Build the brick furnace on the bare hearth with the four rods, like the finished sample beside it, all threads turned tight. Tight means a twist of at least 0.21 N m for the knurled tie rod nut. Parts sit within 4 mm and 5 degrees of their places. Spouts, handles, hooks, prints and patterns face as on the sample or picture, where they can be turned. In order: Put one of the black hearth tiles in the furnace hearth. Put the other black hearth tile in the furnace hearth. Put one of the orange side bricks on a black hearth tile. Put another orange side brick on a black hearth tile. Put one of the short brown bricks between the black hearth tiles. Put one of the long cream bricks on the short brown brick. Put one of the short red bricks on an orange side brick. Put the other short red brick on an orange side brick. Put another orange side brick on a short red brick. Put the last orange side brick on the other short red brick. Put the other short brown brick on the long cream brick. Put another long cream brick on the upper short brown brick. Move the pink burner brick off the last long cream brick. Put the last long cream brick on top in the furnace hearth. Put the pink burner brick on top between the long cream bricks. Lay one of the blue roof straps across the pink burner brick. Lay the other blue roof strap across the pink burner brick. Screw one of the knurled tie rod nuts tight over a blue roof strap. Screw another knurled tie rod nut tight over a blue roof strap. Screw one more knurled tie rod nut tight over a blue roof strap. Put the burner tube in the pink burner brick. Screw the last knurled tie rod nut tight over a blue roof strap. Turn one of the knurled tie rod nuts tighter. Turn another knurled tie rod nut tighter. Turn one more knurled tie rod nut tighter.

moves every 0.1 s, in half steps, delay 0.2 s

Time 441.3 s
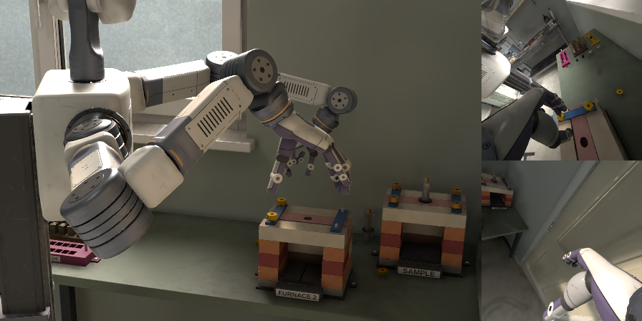C517 R528601535500600500599500514096t515488623i521606624m504606625r487607622l472604602e456591479 L542648696500600499600500493035t515478625i524428626m506429625r490460566l478460559e491587718

B500500425
B500500423
B500500423
B500500426
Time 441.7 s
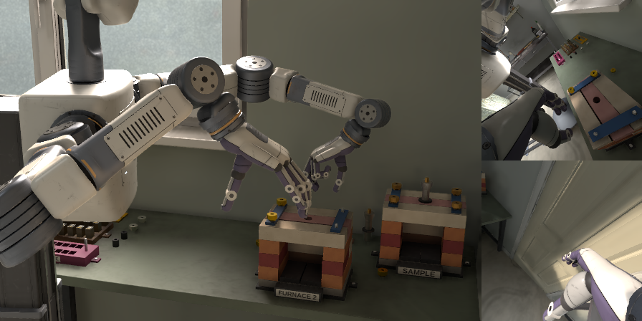C517 R511601515500600500600500495096t515488623i521606624m504606625r487607622l472604602e426591473 L555648670500600500597500474035t515478625i524429626m506429625r490460566l478460559e510587699

B500500430
B500500437
B500500445
B500500456
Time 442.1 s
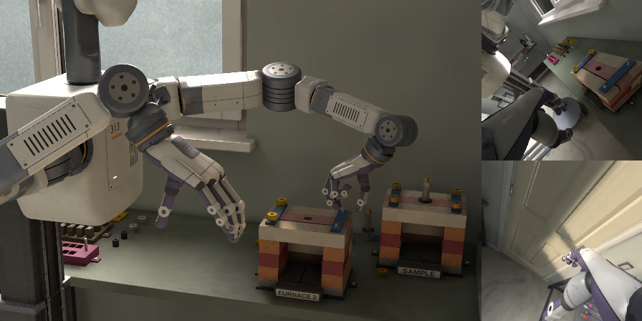C517 R486601495500600500596500473096t515488623i521606624m504606625r487607622l472604602e394591473 L563648636499600500589500453035t515478625i524429626m506429625r490460566l478460559e526587675

B500500468
B500500479
hold
hold
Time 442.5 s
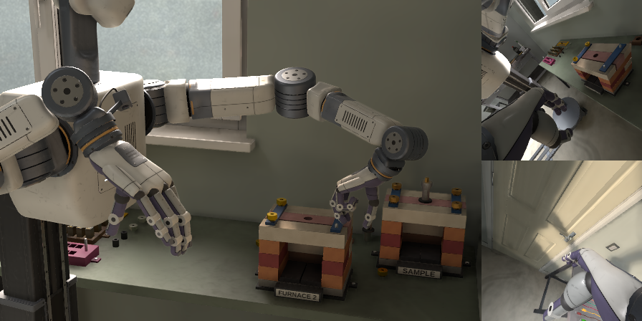C517 R468601485500600500591500459096t515488623i521606624m504606625r487607622l472604602e375591476 L565648614500600500581500441034t515478625i524429626m506429625r490460566l478460559e534587658

hold
hold
hold
hold
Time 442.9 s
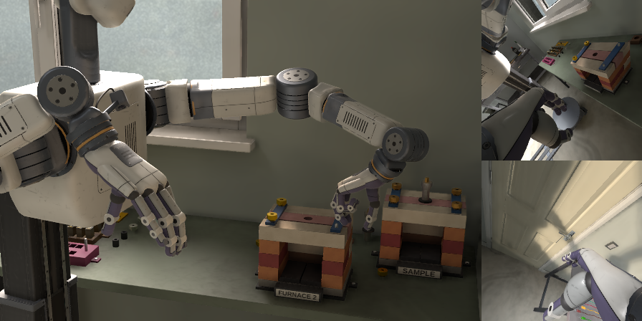C517 R467601485500600500591500459096t515488623i521606624m504606625r487607622l472604602e373591477 L565648613500600500580500440034t515478625i524429626m506429625r490460566l478460559e534587656

L500500500500482500500m500499501
L500500500500460500500
L502502501500428500500m500499500
L501502503500400500500e501512549
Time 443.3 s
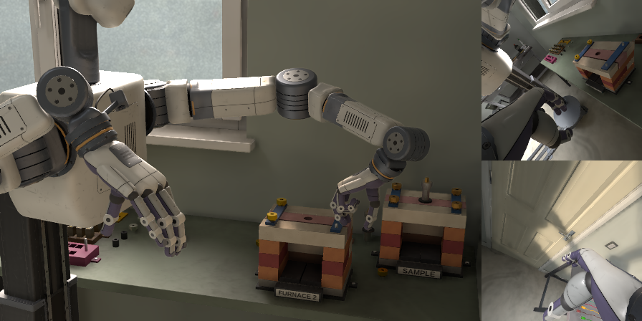C517 R467601484500600500591500459096t515488623i521606624m504606625r487607622l472604602e373591477 L565648613500600500585500447035t515478625i524429626m506428625r490460566l478460559e534587656

L501500503500384500500
L499498502500380500500e489498593
L499500502499380502500
L500498500499380502500e473494614
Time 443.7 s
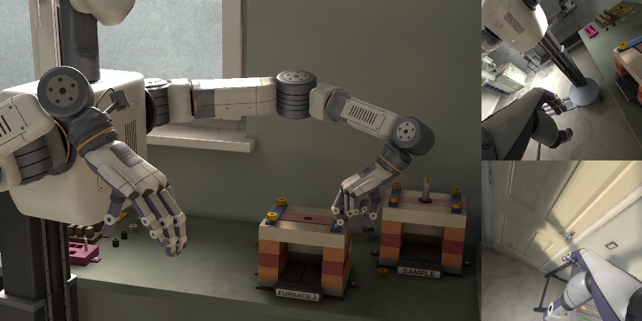C517 R467601485500600500591500459096t515488623i521606624m504606625r487607622l472604602e373590477 L565648613500600500600500502035t515478625i524429626m506428625r490460566l478460559e534589665

L500498500498380499500
L497500501498380499500e460484612
L497498501498384499500
L498498499498388499500
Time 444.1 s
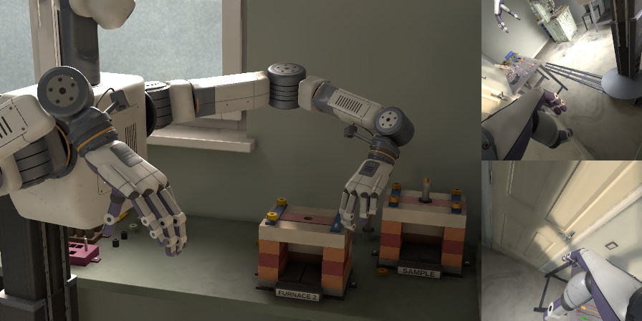C517 R467601485500600500591500459096t515488623i521606624m504606625r487607622l472604602e373592476 L565648613500600501558499581035t515478625i524429626m506428625r490460566l478460559e530589686

L498500499498402499500e463462557
L499500497498416499500
L499500497500426500500
L498500499500428500500
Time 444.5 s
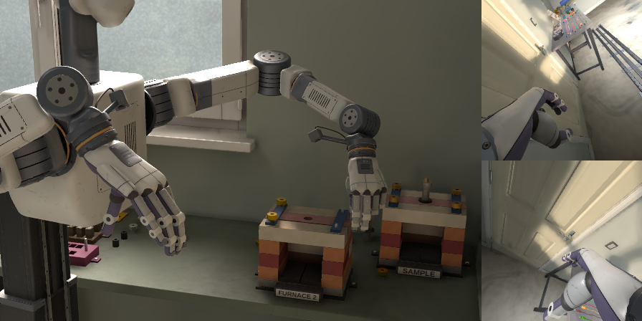C517 R467601485500600500591500459096t515488623i521606624m504606625r487607622l472604602e373591477 L565648613499600500490500599035t515478625i524429626m506428625r490460566l478460559e522584702

L497500501500430500500e491468503
L497500501500432500500e497490501
L500500500500432500500e504516501
L503500499500422500500e511536498
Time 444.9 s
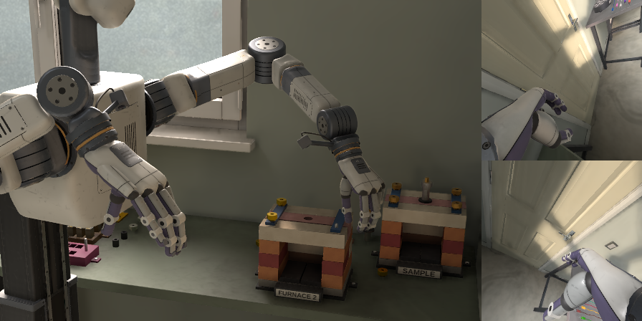C517 R467601485500600500591500459096t515488623i521606624m504606625r487607622l472604602e373591477 L565648613499600500445499583035t515478625i524429626m506428625r490460566l478460559e519576705

L503500499500412500500e521540478
L503500499499414497500
L504498498499432497500
L503500502500452500500
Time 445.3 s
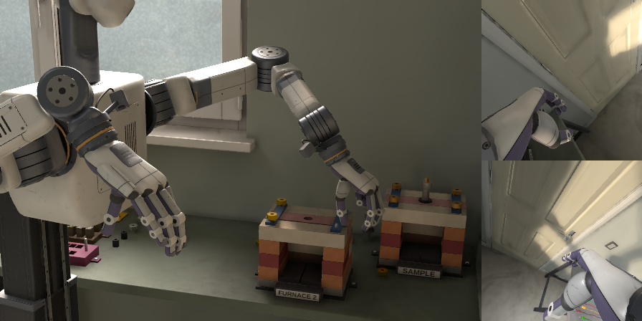C517 R467601485500600500591500459096t515488623i521606624m504606625r487607622l472604602e373591477 L565648613499600500409499543035t515478625i524429626m506428625r490460566l478460559e521581704

L506508516500468500500
L513516535500474500500
L520522554497470501500
L525526564497466501500
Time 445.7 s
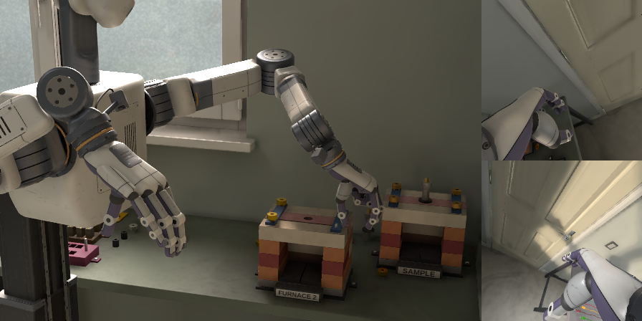C517 R467601484500600500591500459096t515488623i521606624m504606625r487607622l472604602e373591477 L566649615500600499401500512035t515478625i524429626m506428625r490460566l478460559e524582698

L525530567497464501500e489510521
L527530568498462499500
L530530567497460498500
L527530568497460498500
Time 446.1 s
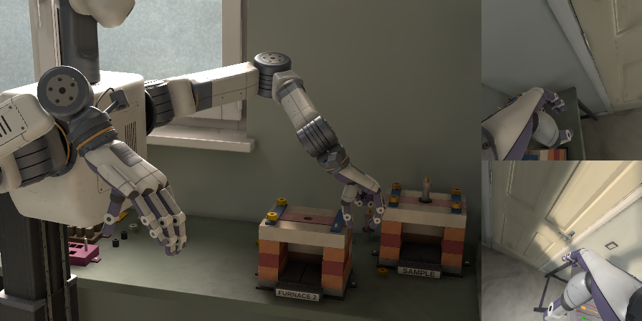C517 R467601485500600500591500459096t515488623i521606624m504606625r487607622l472604602e373591477 L570653625500600497400500492035t515478625i524429626m506428625r490460566l478460559e522585703

L525530567497462498500
L527530568498462499500
L527530568498462499500e495506508
L527530568497460498500
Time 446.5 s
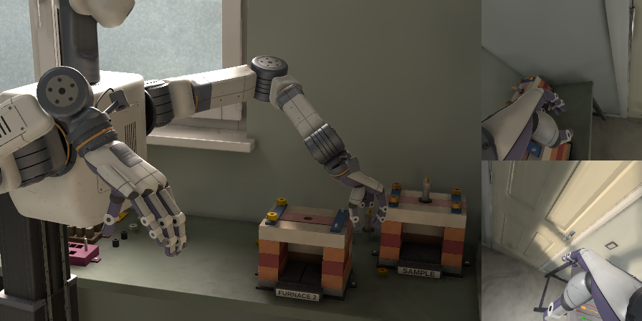C517 R467601485500600500591500459096t515488623i521606624m504606625r487607622l472604602e373591477 L576660641503600495407501462035t515478625i524429626m506428625r490460566l478460559e519588707

L527528568498460496500
L525530567499462497500
L527530568498462499500
L527530568497462498500
